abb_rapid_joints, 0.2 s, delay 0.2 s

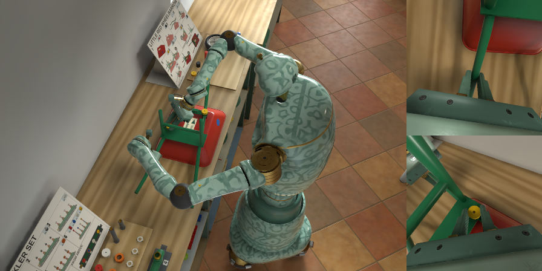R joints 104 25 -106 108 -138 54 41, 537 17 959, 47 45 -76, 70 -72 0, 26. L joints 86 38 -84 79 -109 91 -87, 562 177 897, -5 -34 -94, -99 14 0, 15. Torso joints 291. Base. Camera 68 1038 2391, 17 -57 -80, -96 -30 0
T_ROB_R: MoveAbsJ [104.4,25.4,-105.9,108.1,-138.1,54.3,40.9], vmax, fine, tool0;
T_ROB_R: g_MoveTo 26.2;
T_ROB_L: MoveAbsJ [86.3,38.4,-83.5,79.1,-108.8,90.5,-87.3], vmax, fine, tool0;
T_ROB_L: g_MoveTo 15.3;
Set_torso [291.1];
Set_base [0.0,0.0,0.0];

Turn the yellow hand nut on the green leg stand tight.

T_ROB_R: MoveAbsJ [104.1,26.6,-106.0,107.1,-132.6,50.3,34.1], vmax, fine, tool0;
T_ROB_R: g_MoveTo 41.1;
T_ROB_L: MoveAbsJ [86.5,38.4,-83.7,79.0,-109.0,90.7,-87.6], vmax, fine, tool0;
T_ROB_L: g_MoveTo 0.3;
Set_base [0.0,-0.2,0.0];
